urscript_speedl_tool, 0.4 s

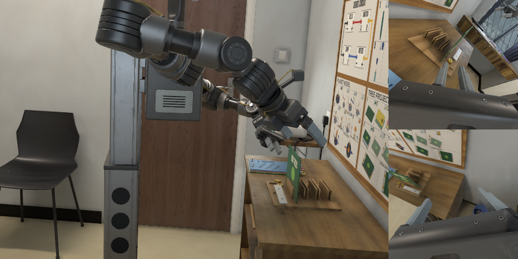R 278 229 1054, 68 67 31, 47 -7 -88, 110. L 343 428 1702, 13 33 -93, -87 -41 -26, 25. Base. Camera 544, 1 21 98, 100 -5 0

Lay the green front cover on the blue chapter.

speedl(in_tool([0.000, 0.000, 0.000, 0.00, 0.00, 0.00]), a=5) # right
rq_move(0) # right
speedl(in_tool([0.048, -0.028, 0.099, -0.14, -0.49, 0.90]), a=5) # left
rq_move(193) # left
set_base([0.000, 0.000, 0.000])
